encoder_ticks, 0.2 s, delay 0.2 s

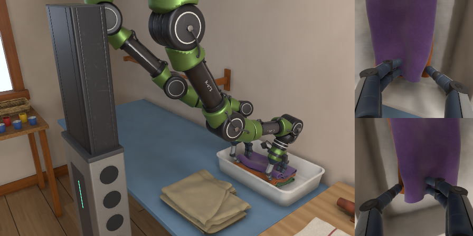R joints 5 23 58 4 -109 -9, 579 -240 71, 23 13 -96, 97 0 23, 48, tips 0 -33 146, 12 32 147, -12 32 147. L joints -25 36 37 17 -95 19, 580 -52 71, 23 -14 -96, -97 0 -23, 48, tips 0 33 146, 12 -32 147, -12 -32 147. Torso joints 779. Base. Camera -433 -927 811, 54 75 -38, 80 -60 -3
2109,2313,2712,2089,810,1950,48,0,-33,146,12,32,147,-12,32,147,1763,2458,2470,2240,970,2269,48,0,33,146,12,-32,147,-12,-32,147,779,0,0,2048

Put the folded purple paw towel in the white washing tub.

2109,2305,2725,2089,805,1949,57,0,-37,146,12,37,147,-12,37,147,1762,2445,2494,2241,959,2274,56,0,37,146,12,-37,147,-12,-37,147,779,0,0,2048
